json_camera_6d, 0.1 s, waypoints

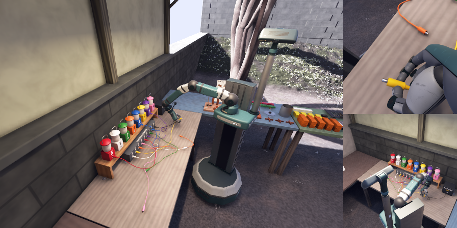R 98 59 1702, 71 35 61, 2 86 -51, 1, tips 18 35 106, 19 57 108, 7 45 63. Base. Camera 1752, 2 -86 -51
{"arm": {"position": [0.098, 0.059, 1.702], "rotation": [0.705, -0.376, -0.601, 0.022, 0.859, -0.512], "gripper": 0.001, "thumb": [0.018, 0.035, 0.106], "index": [0.019, 0.057, 0.108], "middle": [0.007, 0.045, 0.063]}, "base": [0.000, 0.000, 0.000]}

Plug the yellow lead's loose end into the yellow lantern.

{"arm": {"position": [0.090, 0.047, 1.701], "rotation": [0.598, -0.141, -0.789, -0.200, 0.927, -0.317], "gripper": 0.000, "thumb": [0.019, 0.045, 0.100], "index": [0.021, 0.047, 0.103], "middle": [0.007, 0.045, 0.063]}, "base": [0.000, 0.000, 0.000]}
